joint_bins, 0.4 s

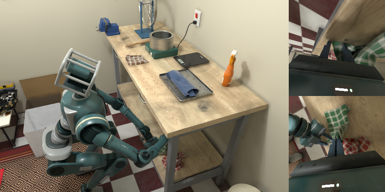R joints 54 31 -66 70 -99 66 -51, 545 -134 395, 7 43 -90, 98 -18 -1, 3. L joints 47 1 -91 51 -120 29 -14, 481 -112 263, 26 -52 -82, 92 38 6, 37. Torso joints 11. Base. Camera 42 -1081 1647, 27 75 -61, 94 -34 -1

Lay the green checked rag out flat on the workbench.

128 128 128 128 128 128 128 9 128 128 128 128 127 128 130 64 128 128 128 128
